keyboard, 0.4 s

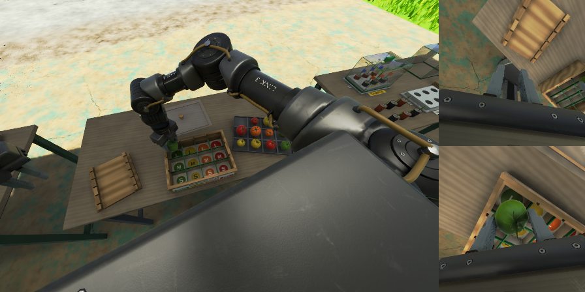R -226 588 356, 0 100 0, 48 0 88, 55. L -518 403 125, 0 100 0, 63 0 78, 26. Base. Head -28 59. Camera 710, 0 86 51, 100 0 0

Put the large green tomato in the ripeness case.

R> f46 x3
